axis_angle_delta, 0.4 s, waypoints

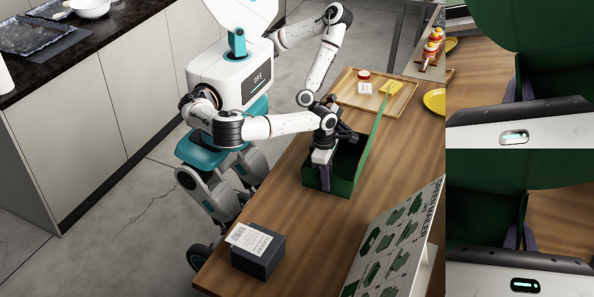R 487 -153 854, 12 1 -99, 11 -99 0, 14. L 506 95 852, 82 8 -56, 11 -99 1, 10. Base. Camera 833 -1144 1869, -47 61 -63, 83 55 -8

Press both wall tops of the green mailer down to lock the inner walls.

right position: 2.5 0.3 0.0; rotation: 0.11 -0.99 0.00 25.7
left position: 0.3 0.2 -1.8; rotation: 0.19 -0.98 0.12 3.8; gripper: 0.9
base: 0.0 0.0 0.0
